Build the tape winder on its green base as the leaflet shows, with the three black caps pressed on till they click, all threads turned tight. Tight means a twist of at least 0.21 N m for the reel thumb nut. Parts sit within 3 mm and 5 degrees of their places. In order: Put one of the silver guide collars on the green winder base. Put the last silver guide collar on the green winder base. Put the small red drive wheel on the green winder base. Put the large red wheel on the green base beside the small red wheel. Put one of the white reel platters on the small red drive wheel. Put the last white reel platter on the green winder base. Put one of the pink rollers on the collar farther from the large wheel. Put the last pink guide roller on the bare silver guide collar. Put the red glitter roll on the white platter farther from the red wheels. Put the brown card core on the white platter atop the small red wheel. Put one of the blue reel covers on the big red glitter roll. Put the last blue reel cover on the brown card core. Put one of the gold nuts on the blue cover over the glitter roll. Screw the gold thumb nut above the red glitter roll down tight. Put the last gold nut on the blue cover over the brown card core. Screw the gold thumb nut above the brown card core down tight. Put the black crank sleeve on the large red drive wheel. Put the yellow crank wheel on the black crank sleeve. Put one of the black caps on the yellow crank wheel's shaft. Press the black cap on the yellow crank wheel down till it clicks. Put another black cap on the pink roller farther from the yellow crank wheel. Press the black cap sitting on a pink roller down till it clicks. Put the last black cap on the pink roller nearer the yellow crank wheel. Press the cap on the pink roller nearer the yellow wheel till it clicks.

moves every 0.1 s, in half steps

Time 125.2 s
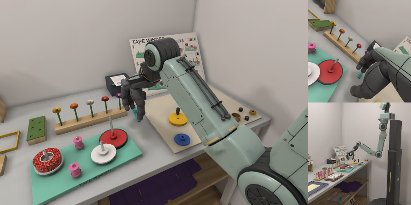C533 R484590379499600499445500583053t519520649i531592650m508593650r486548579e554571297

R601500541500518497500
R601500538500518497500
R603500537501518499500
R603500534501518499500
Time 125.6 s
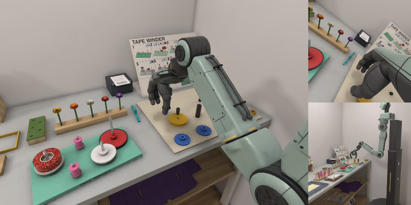C533 R510590388499600500458500591053t519520649i531592650m508593650r486548580e559571294

R603500531500518497500
R606502528500518497500
R606500526501518499500
R606500523501518499500
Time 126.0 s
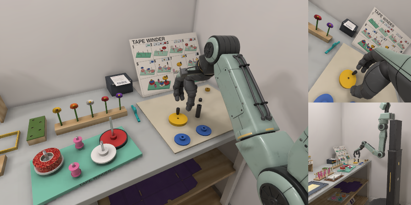C533 R533590394499600500471500596053t519520649i531592650m508593650r486548580e561571291

R605500521500518497500
R607500517500518497500
R607500514500516497500
R608500513500516497500
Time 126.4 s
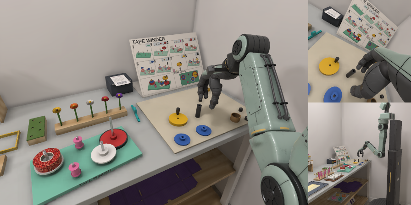C533 R556590398499600500483500599053t519520649i531592650m508593650r486548580e562571292

R608498513500518497500
R608500513500518497500
R604504511499516499500
R593522511499514499500
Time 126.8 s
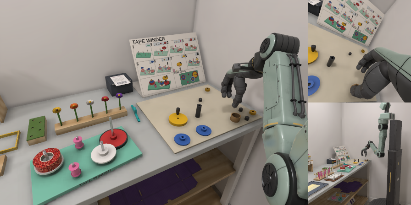C533 R580590400499600500495500600053t519520649i531592650m508593650r486548580e564571296

R575542508501512499500
R544548504501508499500
R514542501500504497500
R501526501
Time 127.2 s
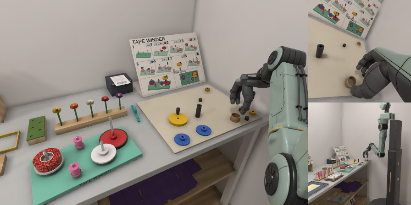C533 R588600401500600500500500600053t519520649i531592650m508593650r486548580e565571295

hold
R500500500
hold
R500502500t500501500i500498500m500498500
